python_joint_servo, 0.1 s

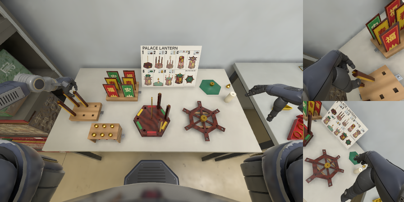R joints 92 46 -40 110 69 -107 -25, 346 -431 336, 0 1 -100, 97 26 1, 96, tips 15 -12 123, 21 106 124, 4 106 125, -13 107 122, -28 104 102. L joints 76 89 -115 81 88 -29 7, 520 448 194, 0 0 -100, -100 1 0, 19, tips 15 -23 124, 15 -71 125, 6 -43 74, -10 -40 66, -21 -39 60. Torso joints 685. Base. Head 0 57. Camera 102 1 752, 54 0 -84, 0 -100 0
right.servo_j([1.601, 0.809, -0.705, 1.924, 1.211, -1.865, -0.429])
right.gripper.move(0.096)
right.move_thumb(0.015, -0.012, 0.123)
right.move_index(0.021, 0.106, 0.124)
right.move_middle(0.004, 0.106, 0.125)
right.move_ring(-0.013, 0.107, 0.122)
right.move_little(-0.028, 0.104, 0.102)
left.servo_j([1.323, 1.556, -2.004, 1.412, 1.541, -0.500, 0.127])
left.gripper.move(0.019)
left.move_thumb(0.015, -0.023, 0.124)
left.move_index(0.015, -0.071, 0.125)
left.move_middle(0.006, -0.043, 0.074)
left.move_ring(-0.010, -0.040, 0.066)
left.move_little(-0.021, -0.039, 0.060)
torso.move(0.685)
base.move(0.000, 0.000, 0.000)
head.move(0.001, 1.001)

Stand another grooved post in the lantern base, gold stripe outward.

right.servo_j([1.602, 0.808, -0.705, 1.925, 1.211, -1.865, -0.429])
left.servo_j([1.319, 1.536, -2.014, 1.400, 1.521, -0.486, 0.128])
left.move_index(0.015, -0.070, 0.125)
head.move(0.003, 0.998)
